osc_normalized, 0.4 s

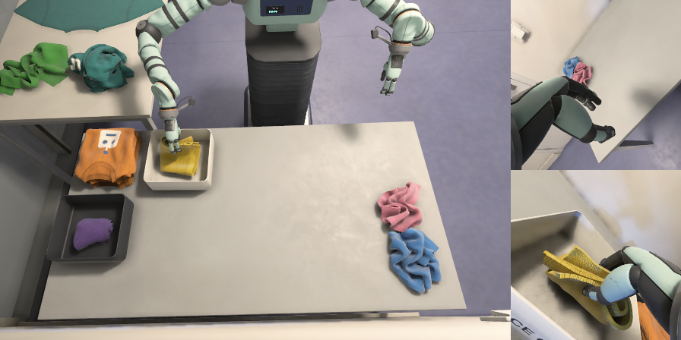R 590 -399 829, 17 0 -98, 98 1 17, 7, tips 13 30 104, 18 48 105, 3 50 104. L 446 310 961, -9 0 -100, -99 8 9, 39, tips 13 -14 104, 18 -65 105, 3 -65 105. Base. Camera 1140 -103 1797, -42 -2 -91, 1 100 -3

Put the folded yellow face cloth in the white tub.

[-0.079, 0.003, -0.044, -0.005, 0.186, -0.001, 1.00, 0.000, 0.000, 0.000, 0.000, 0.000, 0.000, 0.000, 0.000, 0.000, 0.000, 0.000, 0.000, 0.000, 0.000, 0.000, 0.03, 0.000, 0.000, 0.000, 0.000, 0.000, 0.000, 0.000, 0.000, 0.000, 0.000, 0.000, 0.000]
